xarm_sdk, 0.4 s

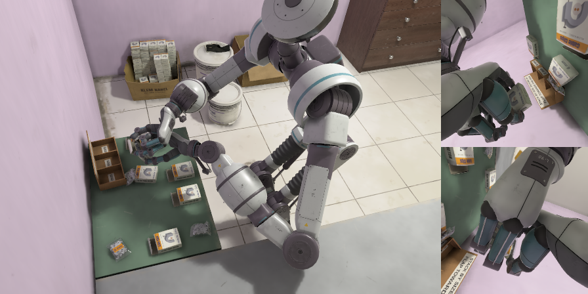R 704 31 1030, 96 -1 -26, 2 100 3, 40, tips 20 17 149, 22 100 150, 9 54 92. L 669 28 973, 99 0 -17, 0 100 0, 62, tips 22 -16 153, 30 -98 154, 6 -99 155. Base. Camera 727 979 2036, -23 -63 -74, -95 31 3
right.set_servo_cartesian([704.1, 31.1, 1029.7, 173.2, 74.6, 172.5])
right.set_gripper_position(284)
right.move_thumb(20.3, 16.8, 148.7)
right.move_index(21.5, 99.5, 150.0)
right.move_middle(8.5, 54.4, 92.3)
left.set_servo_cartesian([669.1, 28.3, 973.0, -179.5, 80.5, -179.8])
left.set_gripper_position(443)
left.move_thumb(22.0, -15.9, 152.9)
left.move_index(29.6, -98.1, 154.4)
left.move_middle(6.1, -98.5, 154.7)
base.move(0.0, 0.0, 0.0)

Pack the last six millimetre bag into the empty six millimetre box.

right.set_servo_cartesian([701.9, 30.5, 1031.0, 173.7, 74.8, 172.9])
right.set_gripper_position(311)
right.move_thumb(19.4, 14.8, 150.1)
right.move_index(21.7, 102.3, 151.1)
right.move_middle(8.5, 54.4, 92.7)
left.set_servo_cartesian([669.2, 28.6, 972.9, -179.5, 80.5, -179.7])
left.set_gripper_position(339)
left.move_thumb(22.3, -29.4, 151.4)
left.move_index(30.1, -89.0, 153.6)
left.move_middle(5.6, -93.8, 153.3)
base.move(0.1, 0.1, 0.0)
